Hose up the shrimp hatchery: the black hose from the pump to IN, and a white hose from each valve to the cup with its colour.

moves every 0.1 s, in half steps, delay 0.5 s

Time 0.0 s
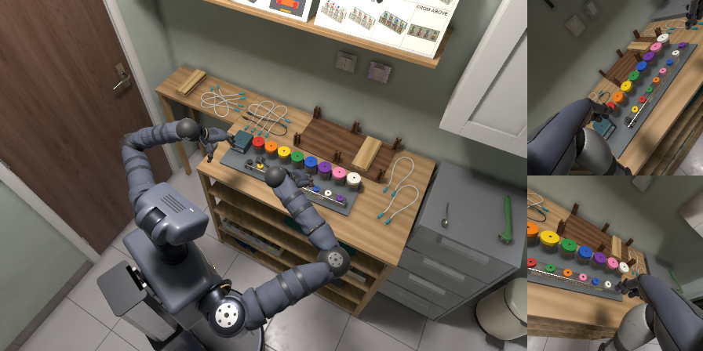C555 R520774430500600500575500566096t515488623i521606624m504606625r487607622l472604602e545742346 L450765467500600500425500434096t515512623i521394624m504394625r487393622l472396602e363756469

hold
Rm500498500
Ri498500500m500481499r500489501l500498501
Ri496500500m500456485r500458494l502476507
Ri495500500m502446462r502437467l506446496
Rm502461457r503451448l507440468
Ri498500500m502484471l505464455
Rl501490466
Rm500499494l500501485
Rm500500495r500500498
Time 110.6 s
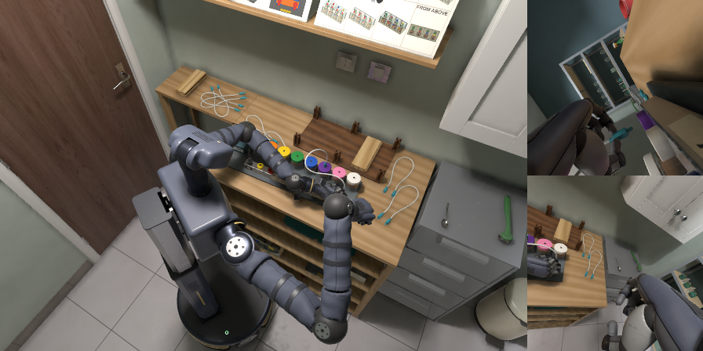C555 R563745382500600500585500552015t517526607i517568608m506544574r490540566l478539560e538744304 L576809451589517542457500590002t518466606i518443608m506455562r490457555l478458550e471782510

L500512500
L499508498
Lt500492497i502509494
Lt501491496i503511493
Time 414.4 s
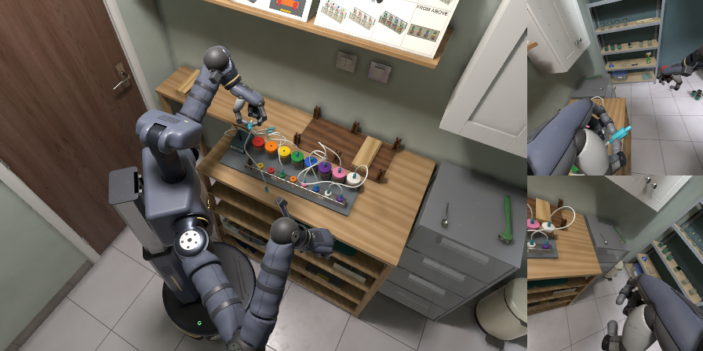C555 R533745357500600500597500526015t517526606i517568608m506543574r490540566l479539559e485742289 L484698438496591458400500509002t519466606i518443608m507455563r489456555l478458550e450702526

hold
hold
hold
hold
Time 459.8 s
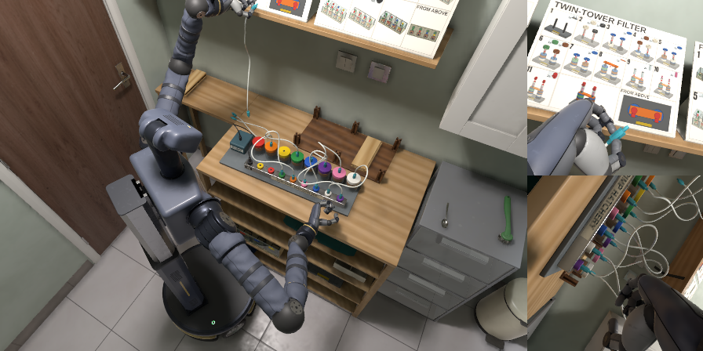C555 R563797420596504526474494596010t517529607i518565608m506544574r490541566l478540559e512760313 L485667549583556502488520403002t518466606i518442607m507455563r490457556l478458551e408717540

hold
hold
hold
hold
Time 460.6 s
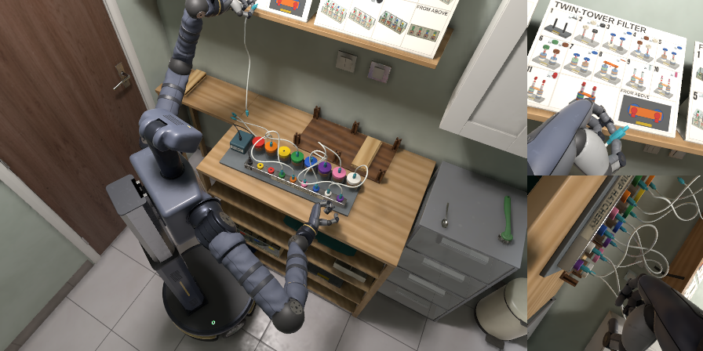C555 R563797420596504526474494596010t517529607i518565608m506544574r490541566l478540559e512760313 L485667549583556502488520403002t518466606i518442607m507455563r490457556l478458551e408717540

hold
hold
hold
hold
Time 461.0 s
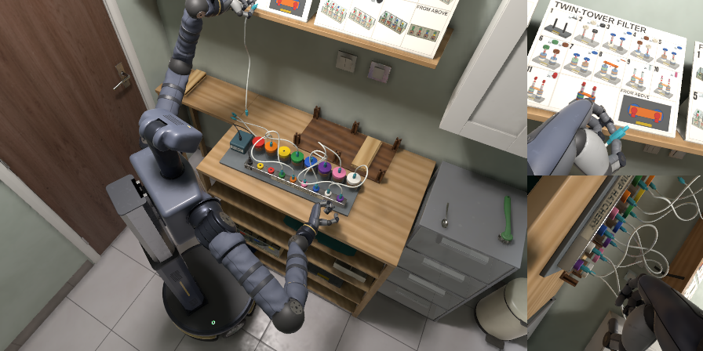C555 R563797420596504526474494596010t517529607i518565608m506544574r490541566l478540559e512760313 L485667549583556502488520403002t518466606i518442607m507455563r490457556l478458551e408717540

hold
hold
hold
hold
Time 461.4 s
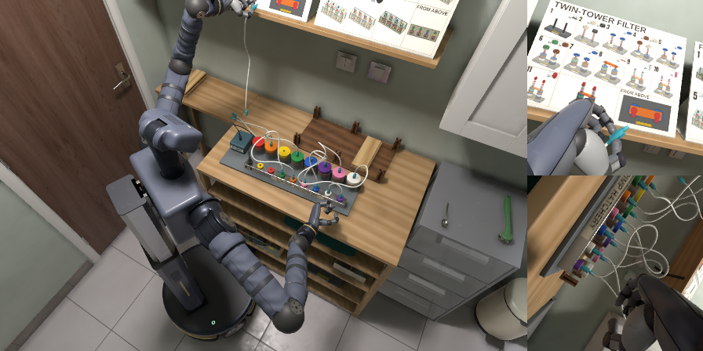C555 R563797420596504526474494596010t517529607i518565608m506544574r490541566l478540559e512760313 L485667549583556502488520403002t518466606i518442607m507455563r490457556l478458551e408717540

hold
R497500500 L497498497500502500500
R482500507502496499500 L489494486501510502500
R464500513502490499500 L477490472503518503500
R448500519504482499500 L466486458504528505500
R438500522504480499500 L457484447505536506500
R435502524503478497500 L455484441505538509500
R436500526503478497500 L457486437505538509500t501491496i502509495
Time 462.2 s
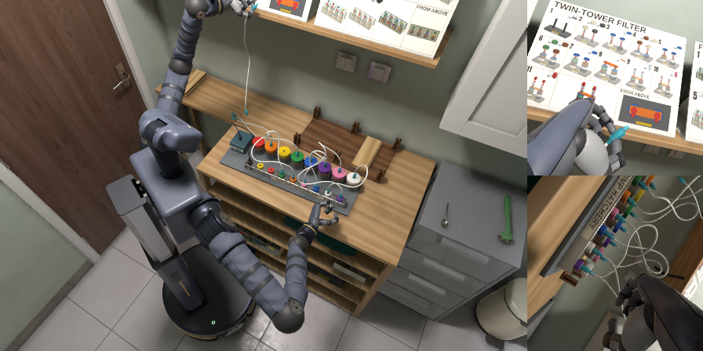C555 R562797421596503527473494596010t517529607i518565608m506544574r490541566l478540559e512760313 L484666548583556499485521403002t518466606i518442607m507455563r490457556l478458551e408717540

R437502527502478499500 L460490435504538512500t501489495i502510494e478482495
R439502529500478500500 L460494432504538512500t502487494i503512493e462476495
R439500529499478498500 L459498430504536512500t502485493i503513492e461474493
R438500532496478498500 L461502429504534515500t502484492i503515491e467474491
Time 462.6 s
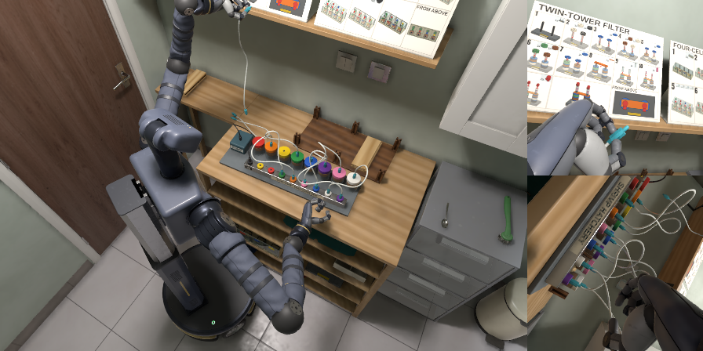C555 R549797426591501541460492591010t517529607i518565608m506544574r490541566l478540559e511761313 L476664537578560482462523410002t518466606i518443607m507455563r490457556l478458551e406716540

R442502536492480499500 L465506428504532517500t503482490i504517489e470472488
R446502541489480499500 L471510426505532519500e474472487
R449510541490480498500 L474516426508532519500e483476488
R451518542496480498500 L475518428508532519500e488478489
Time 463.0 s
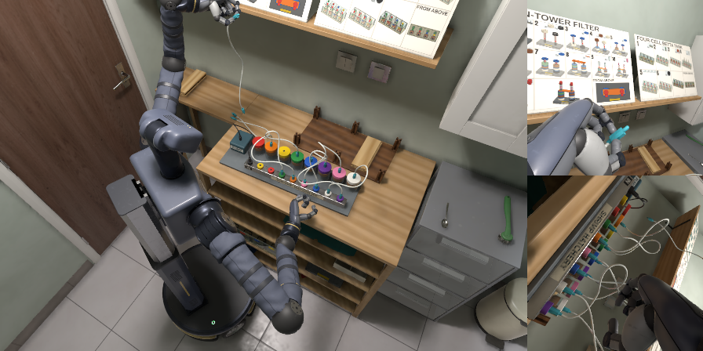C555 R536798433584500555446492584010t517529607i518565608m506544574r490541566l478540559e511764313 L467663522565567465438521425001t518465606i518443607m507455563r490457556l478458551e400712539

R454526542503478497500 L478522425508532519500e494482489
R454532542507478497500e509546534 L483528424508532517500
R457538540512480498500 L489534426510534515500
R460538540513480500500 L495538430510536515500
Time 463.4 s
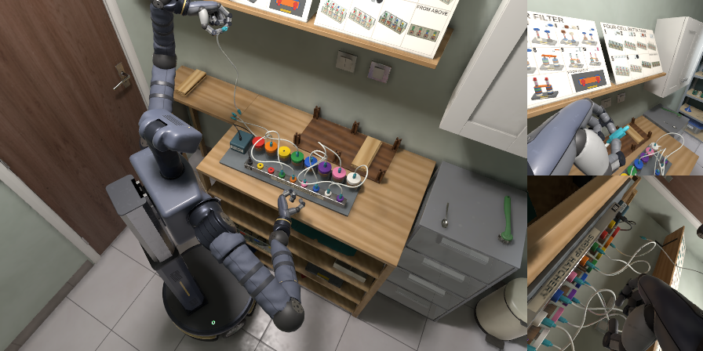C555 R524799441575503566434498575010t517529607i518565608m506544574r490541566l478540559e513768317 L459665506546576455420515442001t518465606i518443607m507455563r490457556l478458551e394706537

R459542538514480502500 L500544433510538512500
R460540537516480500500 L504548435509538511500
R465536530514482502500 L508552437508538507500
R473528524511486501500 L509552438507538505500
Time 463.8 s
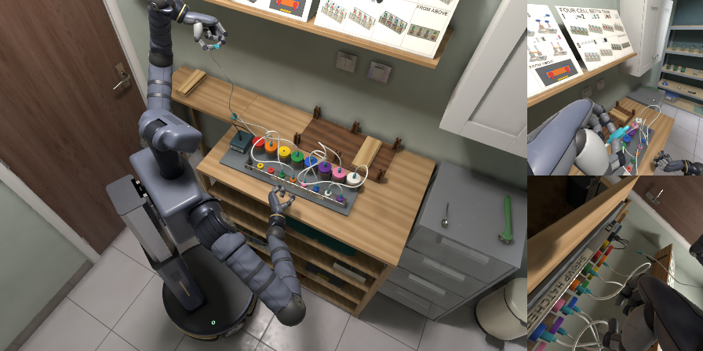C555 R513805451564498577423496564010t517529607i518565608m506544574r490541566l478540559e515778324 L455671489525584452407507464001t518465606i518443607m507455563r490457556l478458551e395703535

R484516513 L509550438505540503500
R495504504503498500500 L509548438505540503500
L509546438504538502500t502485492i503515490
L508542442503536500500t502486493i503515491e540518496
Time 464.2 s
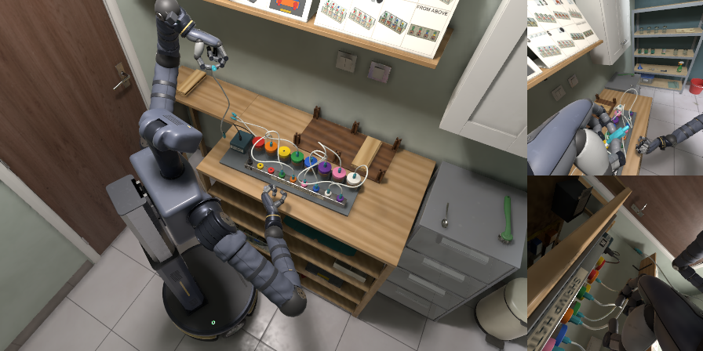C555 R505813458553490584415490552010t517529607i518565608m506544574r490541566l478540559e517787334 L455682475505589454400502491001t518465606i518443607m507455563r490457556l478458551e403705535

L506532454502532499500t501489495i502512493m500500499l500500499e533514496
L504522466499524498500t502487494i502514491
L502512480499512498500i501513491
Lt503492497i499509494r500499500
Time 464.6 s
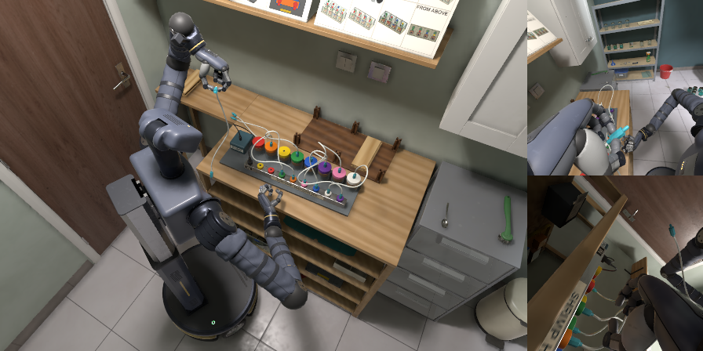C555 R503815460550487585414487549010t517529607i518565608m506544574r490541566l478540559e517789336 L456692462491590458402499520001t518465606i519443607m507455563r490457556l478458551e413710535

Lt502493497i500508495
Lt502493497
hold
hold
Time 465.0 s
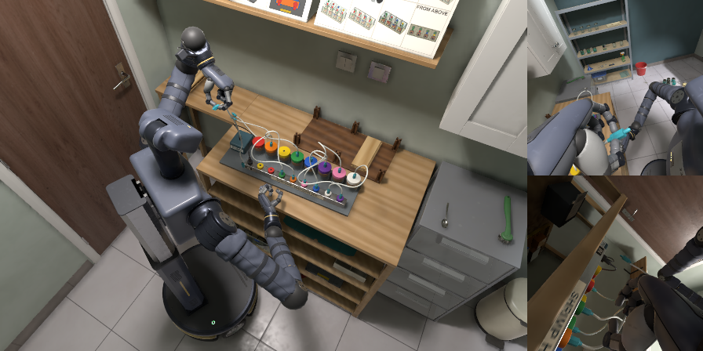C555 R503815460550488585414487549010t517529607i518565608m506544574r490541566l478540559e517788336 L457698455484591461407500537001t517465606i520443607m507455562r490457555l478458550e419712535

hold
hold
hold
hold
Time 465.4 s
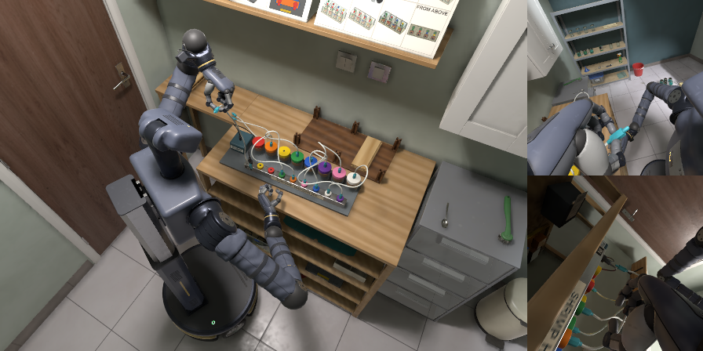C555 R503815460550487585414488549010t517529607i518565608m506544574r490541566l478540559e517788336 L457698455484591461407500537002t518466607i518443607m507455562r490456555l478458550e419712535

hold
hold
hold
hold
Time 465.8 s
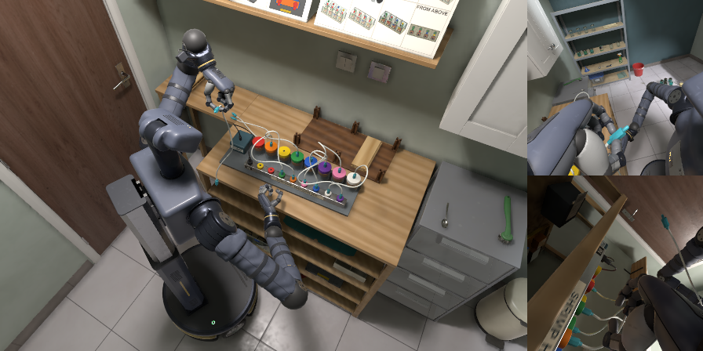C555 R503815460550487585414488549010t517529607i518565608m506544574r490541566l478540559e517788336 L457698455484591461407500537002t518466607i518443607m507455562r490456555l478458550e419712535

hold
hold
hold
hold
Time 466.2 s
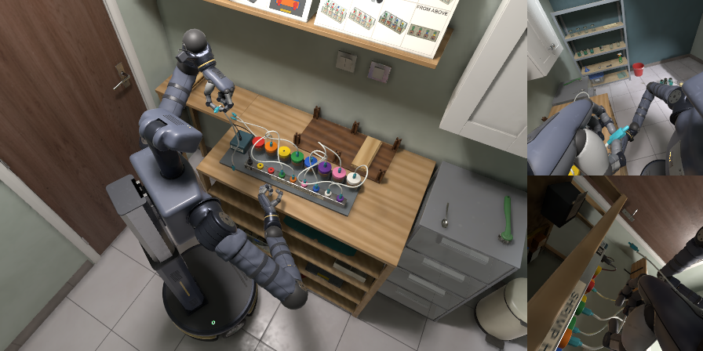C555 R503815460550488585414488549010t517529607i518565608m506544574r490541566l478540559e518788336 L457698455484591461407500537002t518466607i518443607m507455562r490456555l478458550e419712535

hold
hold
hold
hold
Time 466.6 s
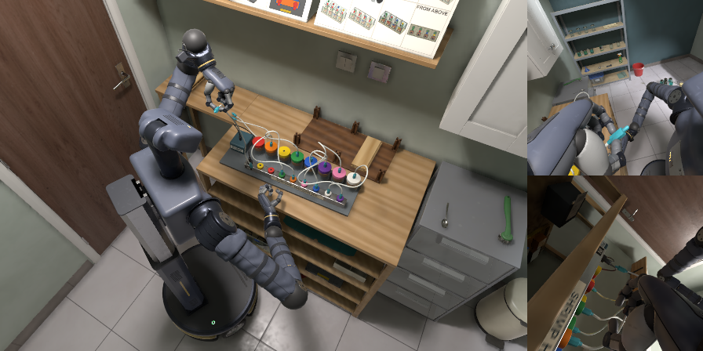C555 R503815460550488585414488549010t517529607i518565608m506544574r490541566l478540559e518788336 L457698455484591461407500537002t518466607i518443607m507455562r490456555l478458550e419712535

hold
hold
hold
hold
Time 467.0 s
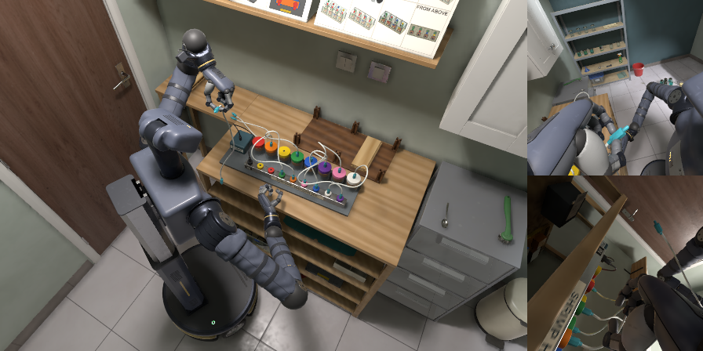C555 R503815460550488585414488549010t517529607i518565608m506544574r490541566l478540559e518788336 L457698455484591461407500537002t518466607i518443607m507455562r490456555l478458550e419712535

hold
hold
hold
hold
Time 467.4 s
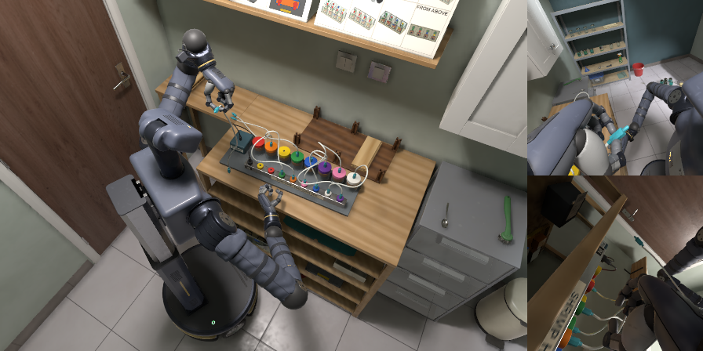C555 R503815460550488585414488549010t517529607i518565608m506544574r490541566l478540559e518788336 L457698455484591461407500537002t518466607i518443607m507455562r490456555l478458550e419712535

hold
hold
hold
hold
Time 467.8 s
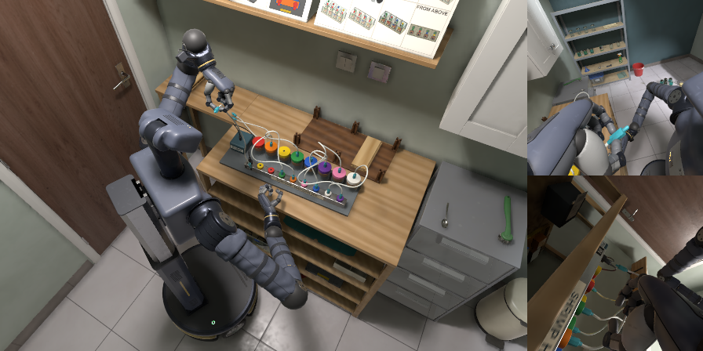C555 R503815460550488585414488549010t517529607i518565608m506544574r490541566l478540559e518788336 L457698455484591461407500537002t518466607i518443607m507455562r490456555l478458550e419712535

hold
hold
hold
hold
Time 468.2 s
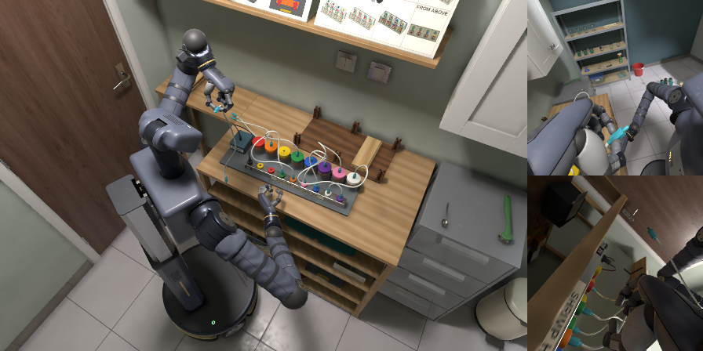C555 R503815460550488585414488549010t517529607i518565608m506544574r490541566l478540559e518788336 L457698455484591461407500537002t518466607i518443607m507455562r490456555l478458550e419712535

hold
hold
hold
hold
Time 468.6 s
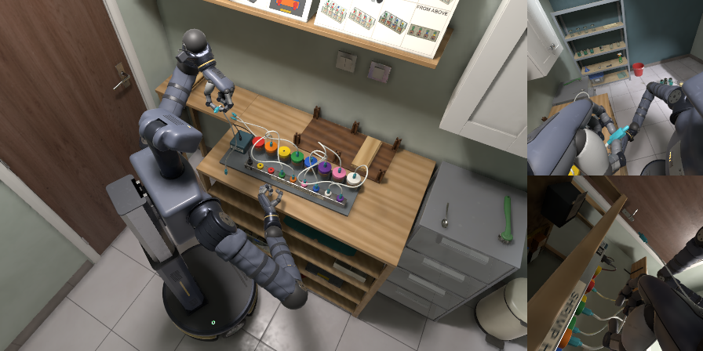C555 R503815460550488585414488549010t517529607i518565608m506544574r490541566l478540559e518788336 L457698455484591461407500537002t518466607i518443607m507455562r490456555l478458550e419712535

hold
hold
hold
hold
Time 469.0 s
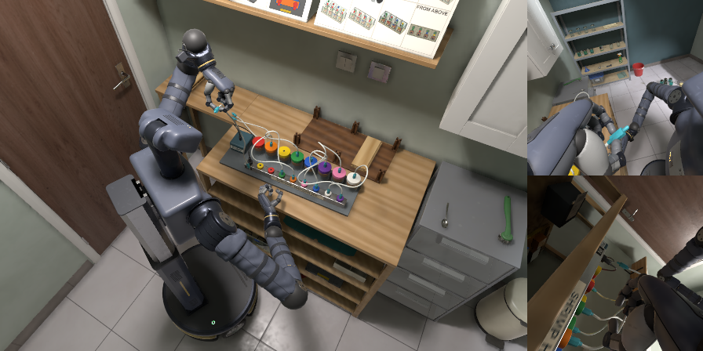C555 R503815460550488585414488549010t517529607i518565608m506544574r490541566l478540559e518788336 L457698455484591461407500537002t518466607i518443607m507455562r490456555l478458550e419712535

hold
hold
hold
hold
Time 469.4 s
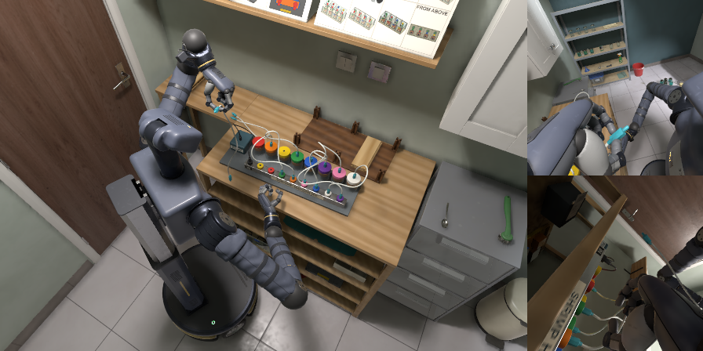C555 R503815460550488585414488549010t517529607i518565608m506544574r490541566l478540559e518788336 L457698455484591461407500537002t518466607i518443607m507455562r490456555l478458550e419712535

hold
hold
hold
hold
